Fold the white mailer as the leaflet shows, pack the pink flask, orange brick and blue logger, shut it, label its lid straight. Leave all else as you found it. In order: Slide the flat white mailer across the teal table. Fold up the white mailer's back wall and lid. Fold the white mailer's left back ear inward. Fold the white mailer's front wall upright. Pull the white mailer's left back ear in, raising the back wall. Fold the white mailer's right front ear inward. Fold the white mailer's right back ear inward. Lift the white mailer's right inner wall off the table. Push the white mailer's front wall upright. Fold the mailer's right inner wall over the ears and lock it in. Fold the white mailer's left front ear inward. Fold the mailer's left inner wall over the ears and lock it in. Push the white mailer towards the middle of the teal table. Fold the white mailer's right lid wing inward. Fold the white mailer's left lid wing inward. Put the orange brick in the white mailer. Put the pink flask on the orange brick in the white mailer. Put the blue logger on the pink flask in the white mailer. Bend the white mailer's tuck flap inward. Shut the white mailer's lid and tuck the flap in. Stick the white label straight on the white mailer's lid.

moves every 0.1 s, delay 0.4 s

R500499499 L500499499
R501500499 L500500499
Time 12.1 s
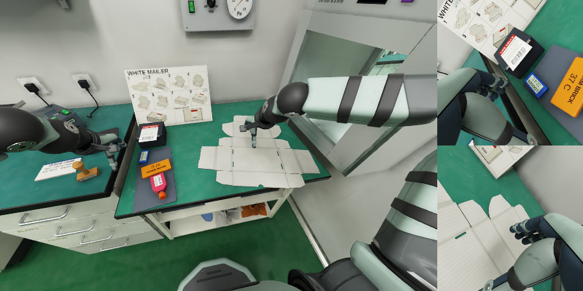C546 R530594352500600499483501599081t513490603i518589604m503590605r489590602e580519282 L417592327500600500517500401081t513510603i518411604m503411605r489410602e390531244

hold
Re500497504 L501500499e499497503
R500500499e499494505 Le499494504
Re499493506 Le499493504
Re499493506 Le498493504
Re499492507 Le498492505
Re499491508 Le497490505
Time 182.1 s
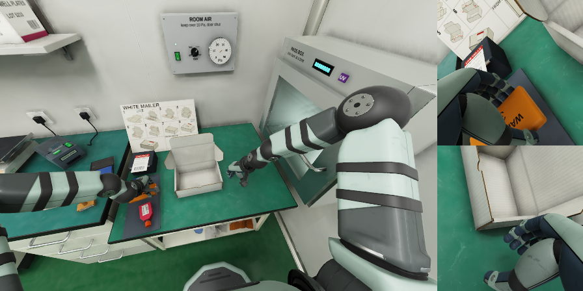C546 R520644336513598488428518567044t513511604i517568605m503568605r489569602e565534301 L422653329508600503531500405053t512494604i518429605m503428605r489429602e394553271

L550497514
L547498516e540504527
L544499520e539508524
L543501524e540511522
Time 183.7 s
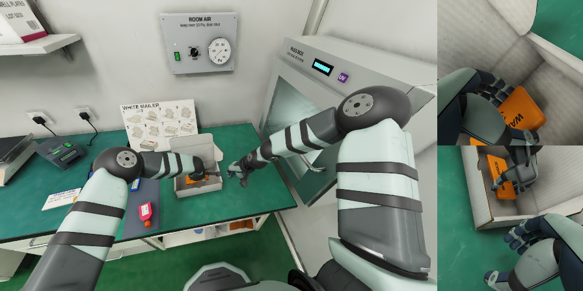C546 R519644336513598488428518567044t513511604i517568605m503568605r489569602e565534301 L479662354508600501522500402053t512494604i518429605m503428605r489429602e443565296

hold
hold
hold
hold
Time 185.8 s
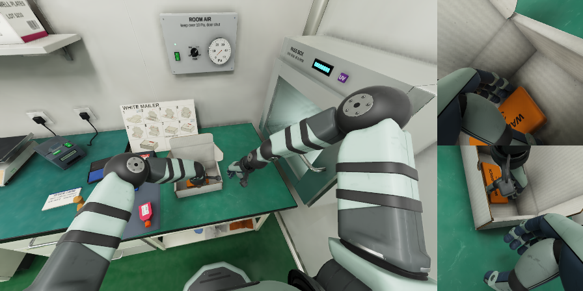C546 R519644336513598488428518567044t513511604i517568605m503568605r489569602e565534301 L479670354508600502522500402074t512504604i518418605m503418606r489417602e445571297

L499496499
L499492498
L499483498
L499471499
L495464497e489476497
L488464491500500502500e485474495
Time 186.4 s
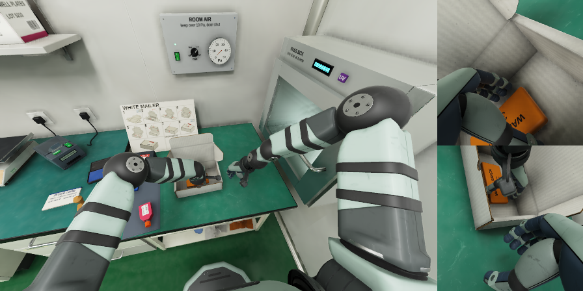C546 R519644336513598488428518567044t513511604i517568605m503568605r489569602e565534301 L479669354508600502522500402078t513506604i518416605m503416605r489416602e445571297

L478471485499500503500
L467480480499500504500
L460489475499500505500
L458493471499500504500
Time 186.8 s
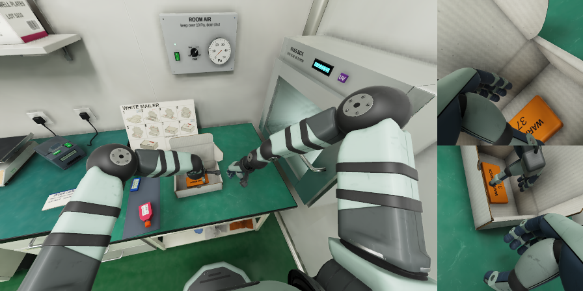C546 R519644336513598488428518567044t513511604i517568605m503568605r489569602e565534301 L477657353508600502522500402078t513506604i518416605m503416605r489416602e442563296

L458495470499500503500
L457497471
L456498475
L453499480e456498477
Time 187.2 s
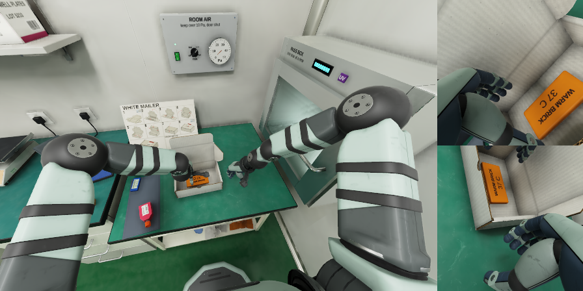C546 R519644336513598488428518567044t513511604i517568605m503568605r489569602e565534301 L463649344501600501522501402078t513506604i518416605m503416605r489416602e432552292

L455500484500502500500e457502475
L461501486500504500500e461502474
L471501488500509500500e466503474
L483502488499514500500e471505476
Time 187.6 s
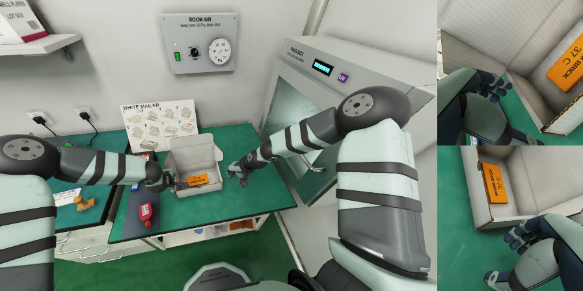C546 R519644336513598488428518567044t513511604i517568605m503568605r489569602e565534302 L445648333500600500522500402078t513506604i518416605m503416605r489416602e417547285

L491502488500517500500
L496502488500518500500
L497503488500519500500
L497503489500519501500
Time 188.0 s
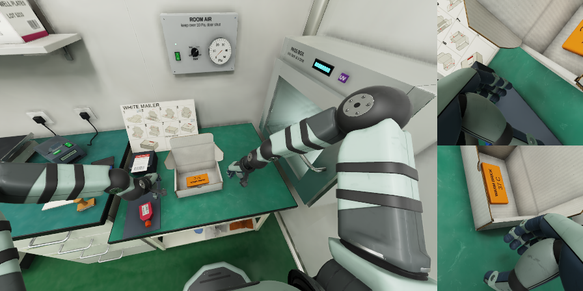C546 R520644336513598488428518567044t513511604i517568605m503568605r489569602e565534302 L430649328500600500512500401078t513506604i518416605m503416605r489416602e400547274

L496503488500519501500
L497503488500519500500
L497503488500519500500
L497503488500520500500
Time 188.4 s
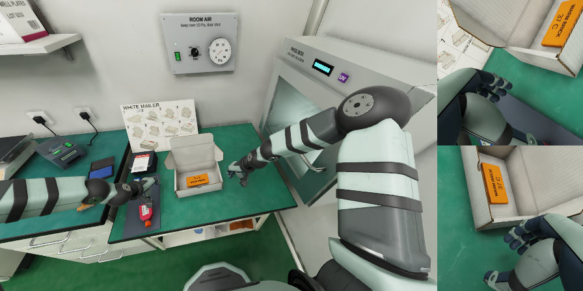C546 R520644336513598488428518567044t513511604i517568605m503568605r489569602e565534302 L428650323500600500485500401078t513506604i518416605m503416605r489416602e390549265

L497503488500519500500
L497503488500519500500
L497503489500519500500
L497503489500519500500e497504497
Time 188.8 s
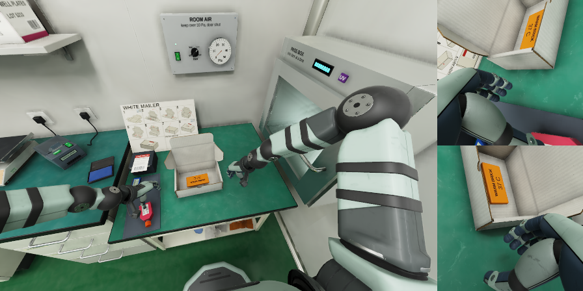C546 R520644336513598488428518567044t513511604i517568605m503568605r489569602e565534302 L426652318500600500458499409078t513506604i518416605m503416605r489416602e386551259

L497503488500519500500
L497503487500519500500
L496504489500518500500
L495505491500517500500
